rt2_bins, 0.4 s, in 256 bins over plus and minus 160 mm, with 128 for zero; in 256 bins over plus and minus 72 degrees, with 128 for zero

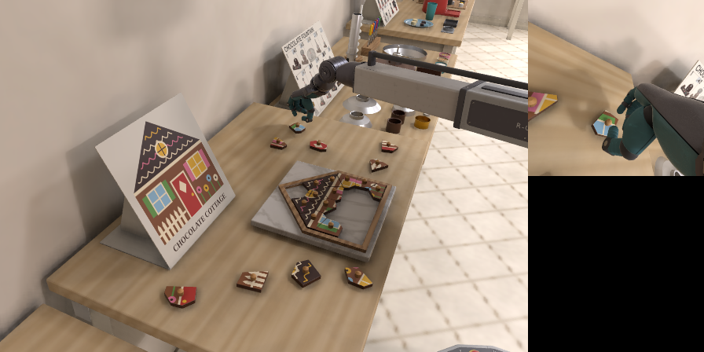R 920 -22 41, -1 0 -100, 100 -9 -1, 10, tips 17 27 104, 17 69 106, 6 36 86, -9 31 78, -18 32 70. Base. Camera 29 1027 721, 59 -59 -55, -69 -72 4

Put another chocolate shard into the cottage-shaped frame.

0 132 127 120 127 128 129 228 128 128 128 128 128 128 128 128 128 128 128 128 128 128 128 128 128 128
